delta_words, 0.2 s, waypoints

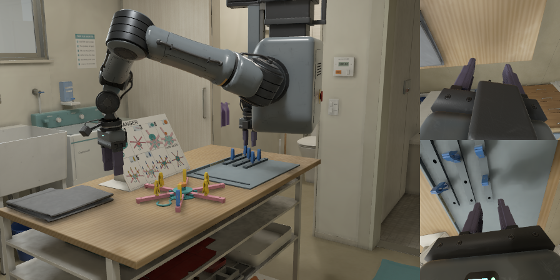R 187 416 1977, 0 100 -1, 81 -1 -58, 34. L -302 335 1242, 1 100 0, 62 0 -78, 59. Base. Camera 542, 0 20 98, 100 1 0

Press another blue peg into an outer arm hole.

R right 15 down 15 away 30 tipaway 1 cw 2 L right 0 tipaway 0 B500500500
